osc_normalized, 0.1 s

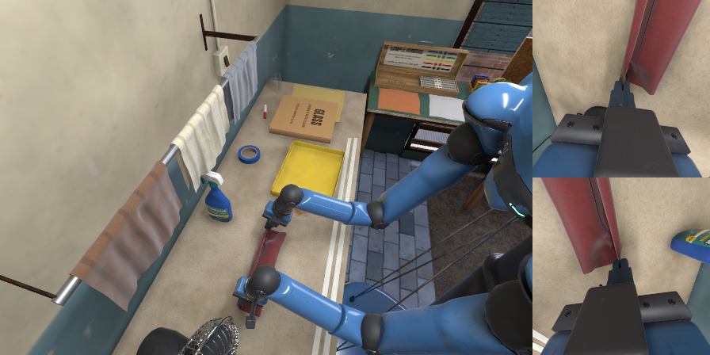R 598 -115 910, 34 -1 -94, 94 -3 34, 2. L 608 173 914, 35 -1 -94, -94 3 -35, 2. Base. Camera 449 448 1845, 18 -64 -75, -97 -26 -1

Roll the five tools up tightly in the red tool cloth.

[-0.044, 0.000, -0.007, -0.005, -0.079, 0.000, 1.00, -0.042, 0.001, -0.013, -0.001, -0.079, 0.000, 1.00, 0.000, 0.000, 0.000]
